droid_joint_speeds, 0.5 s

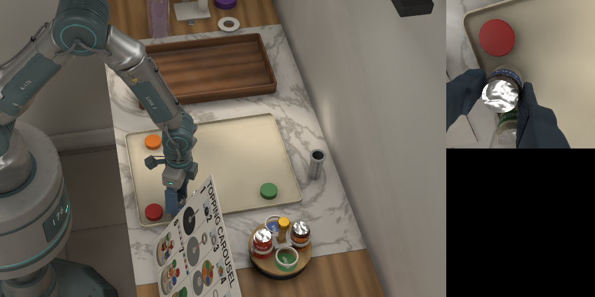R joints -13 34 123 0 23 19, 467 102 51, 0 0 -100, 10 100 0, 45. Torso joints 246. Base. Camera 806 -996 1589, -13 63 -76, 97 23 3

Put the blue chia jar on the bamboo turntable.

[0.00, -0.19, 0.00, 0.00, 0.20, 0.00, 0.56, 0.000, 0.000, 0.000, 0.000]
